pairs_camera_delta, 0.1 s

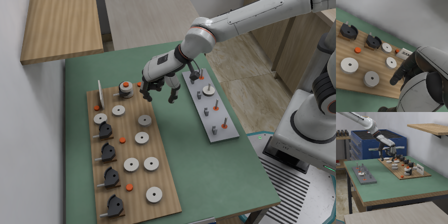R -29 -50 985, 2 63 77, -99 -7 9, 35, tips 21 27 177, 21 106 178, 9 61 105, -14 57 93, -31 55 85. Base. Camera 827, -1 -64 -77

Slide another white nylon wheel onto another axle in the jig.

position x=-41 y=+28 z=-5 rotation rx=-0.3 ry=-0.7 rz=+0.5 thumb thumb_x=+0 thumb_y=+0 thumb_z=+0 index index_x=+0 index_y=+0 index_z=+0 middle middle_x=+0 middle_y=+0 middle_z=+0 ring ring_x=+0 ring_y=+0 ring_z=+0 little little_x=+0 little_y=+0 little_z=+0 | base forward=+0 left=+0 turn_left=+0.0
